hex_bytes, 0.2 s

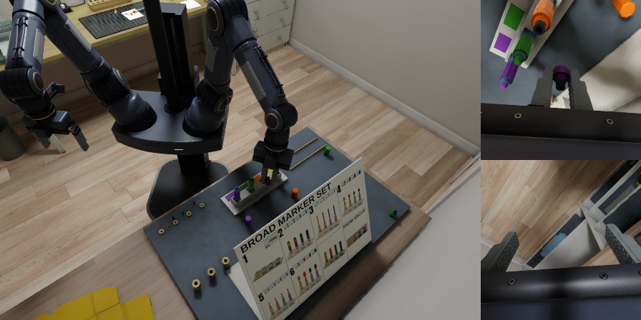R -517 649 564, 0 100 0, 100 0 -9, 110. L 99 737 504, -8 97 -24, 93 -1 -36, 19. Base. Camera 1726, 1 78 62, 100 -2 0

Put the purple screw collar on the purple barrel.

8008008008008008000006D36137A481580180DDAA800800800
